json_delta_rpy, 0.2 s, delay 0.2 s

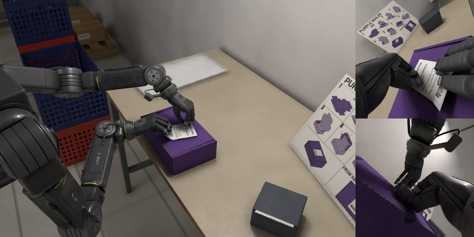R 522 -89 101, 66 -45 -60, 55 -25 80, 0, tips 13 37 103, 18 43 105, 4 44 106, -10 40 101, -23 40 92. L 585 -106 91, -5 -12 -99, -42 90 -9, 0, tips 11 -37 104, 17 -42 105, 3 -41 104, -10 -42 102, -23 -44 92. Base. Camera -29 -762 802, 53 59 -60, 73 -68 -3

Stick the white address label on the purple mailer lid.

{"right": {"position": {"x": 0.9, "y": -0.8, "z": -0.6}, "ring": {"ring_x": 0.5, "ring_y": -2.2, "ring_z": -0.5}}, "left": {"position": {"x": 0.6, "y": 8.1, "z": 11.2}, "rotation": {"roll": -0.1, "pitch": -0.4, "yaw": 0.0}}}
